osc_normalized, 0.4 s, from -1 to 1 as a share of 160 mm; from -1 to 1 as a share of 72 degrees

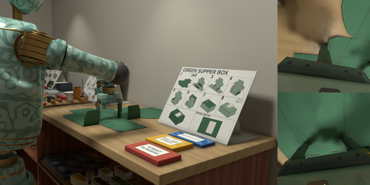R 503 -21 15, 0 0 -100, 100 -4 0, 109. L 616 218 17, -1 -12 -99, -4 -99 12, 0. Base. Camera -249 -1223 327, 61 78 -13, 79 -62 0

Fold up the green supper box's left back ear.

[0.000, 0.000, 0.000, 0.000, 0.000, 0.000, -0.99, -0.003, -0.056, 0.149, -0.288, 0.014, -0.001, 0.99, 0.000, 0.000, 0.000]
